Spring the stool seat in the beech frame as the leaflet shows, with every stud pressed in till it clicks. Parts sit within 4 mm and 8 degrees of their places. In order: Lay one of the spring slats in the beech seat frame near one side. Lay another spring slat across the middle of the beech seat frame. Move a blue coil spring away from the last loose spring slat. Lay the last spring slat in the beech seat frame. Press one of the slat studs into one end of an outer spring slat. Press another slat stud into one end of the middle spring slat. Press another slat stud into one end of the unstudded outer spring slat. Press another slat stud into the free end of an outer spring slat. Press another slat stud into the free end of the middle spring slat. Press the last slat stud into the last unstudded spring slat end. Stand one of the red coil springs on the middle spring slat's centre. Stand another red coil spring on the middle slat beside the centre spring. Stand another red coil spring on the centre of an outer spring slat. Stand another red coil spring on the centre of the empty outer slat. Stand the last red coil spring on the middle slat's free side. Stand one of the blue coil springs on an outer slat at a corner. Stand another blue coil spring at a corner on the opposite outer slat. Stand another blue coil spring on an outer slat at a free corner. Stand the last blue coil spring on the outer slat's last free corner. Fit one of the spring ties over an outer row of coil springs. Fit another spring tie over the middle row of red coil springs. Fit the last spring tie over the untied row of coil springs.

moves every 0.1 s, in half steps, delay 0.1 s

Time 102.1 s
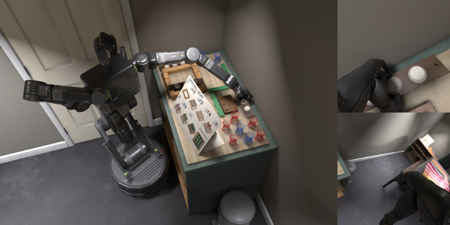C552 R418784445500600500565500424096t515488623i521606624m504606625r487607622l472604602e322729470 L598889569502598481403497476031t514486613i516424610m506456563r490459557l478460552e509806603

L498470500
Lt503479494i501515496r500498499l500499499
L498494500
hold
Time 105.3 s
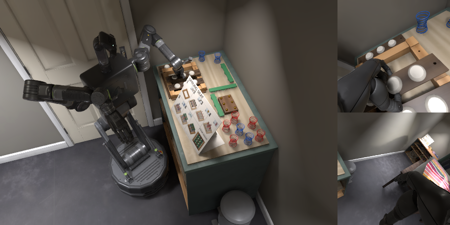C552 R418783446500600500565500424096t515488623i521606624m504606625r487607622l472604602e323728470 L494880633526596488523482404031t516485612i516423611m506455563r490457556l478458551e436804665

hold
hold
hold
L503496496
hold
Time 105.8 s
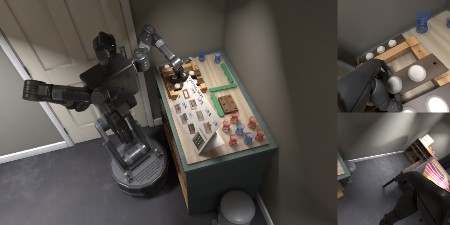C552 R418783446500600500565500424096t515488623i521606624m504606625r487607622l472604602e323728470 L494880633526596488523482404031t516485612i516423611m506455563r490457556l478458551e436804665

L503496496
hold
hold
hold
L497502495500502500500
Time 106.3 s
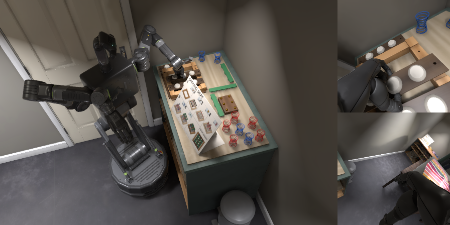C552 R418783446500600500565500424096t515488623i521606624m504606625r487607622l472604602e323728470 L495879633526596488523482404031t516485612i516423611m506455563r490457556l478458551e437804665

L497504493
L498506491493502497500
L499508494483502495500
L498510498483500495500
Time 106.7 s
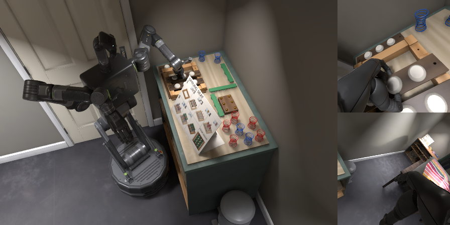C552 R418783446500600500565500424096t515488623i521606624m504606625r487607622l472604602e323728470 L495881632527595485522479405031t516485612i516423611m506455563r490457556l478458551e436804665

L498510500488500498500
L500510498494500499500
L500510498
L500506502
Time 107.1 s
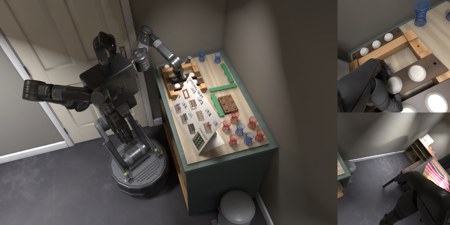C552 R417783446500600500565500424096t515488623i521606624m504606625r487607622l472604602e323728470 L494883632529593477521471407031t516485612i516423611m506455563r490457556l478458551e431805665

L497502504
L497500504506500501500
L498502498512500502500
L501502496514500503500t501480494
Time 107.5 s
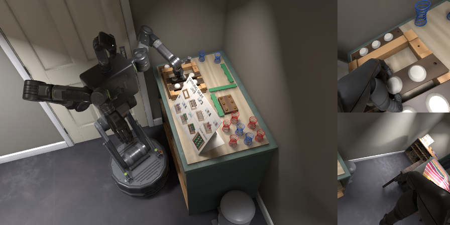C552 R418783445500600500565500424096t515488623i521606624m504606625r487607622l472604602e323728470 L494884632529594479521473406031t516486612i516423611m506455563r490457556l478458551e431805665

L501502496512500502500
hold
hold
hold
